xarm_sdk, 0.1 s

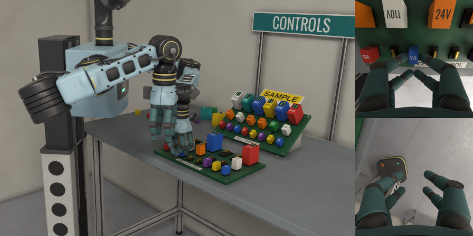R 298 -385 222, 0 0 -100, -10 -99 0, 36, tips 18 -26 131, 19 26 131, -19 26 131, -19 -26 131. L 325 -45 39, -2 3 -100, 73 -69 -4, 15, tips 19 15 130, 19 -16 130, -19 -8 128, -19 7 127. Base. Camera 379 -1309 541, -5 96 -28, 100 6 2
right.set_servo_cartesian([297.6, -385.2, 222.1, 179.9, 0.1, -6.0])
right.set_gripper_position(274)
right.move_thumb(18.1, -26.1, 130.6)
right.move_index(18.6, 26.2, 131.0)
right.move_middle(-18.6, 26.1, 130.8)
right.move_ring(-18.6, -25.8, 131.0)
left.set_servo_cartesian([325.5, -45.4, 39.3, -178.0, -0.6, 46.7])
left.set_gripper_position(113)
left.move_thumb(18.6, 15.0, 129.5)
left.move_index(18.6, -16.1, 130.4)
left.move_middle(-18.6, -8.0, 127.6)
left.move_ring(-18.6, 7.1, 127.2)
base.move(0.0, 0.0, 0.0)

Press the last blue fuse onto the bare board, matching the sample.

right.set_servo_cartesian([297.2, -385.1, 222.3, 179.9, 0.1, -6.0])
right.set_gripper_position(271)
right.move_middle(-18.6, 26.2, 130.8)
right.move_ring(-18.6, -26.1, 131.1)
left.set_servo_cartesian([326.3, -39.4, 62.3, -178.0, -0.5, 46.6])
left.set_gripper_position(143)
left.move_thumb(18.6, 21.6, 130.0)
left.move_index(18.6, -22.0, 129.9)
left.move_middle(-18.6, -16.2, 128.4)
left.move_ring(-18.6, 15.1, 128.1)
base.move(0.2, 0.0, 0.0)
